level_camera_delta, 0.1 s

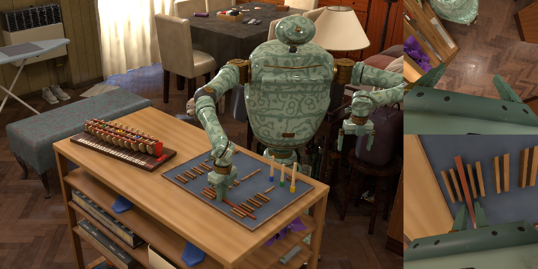R 69 994 1379, -1 100 0, 72 0 69, 18. L 632 921 1625, 0 100 0, 100 0 0, 110. Base. Camera 1016, 0 47 88, 100 1 0

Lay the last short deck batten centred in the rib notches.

R499500501500500500482 L500500500 B500500500
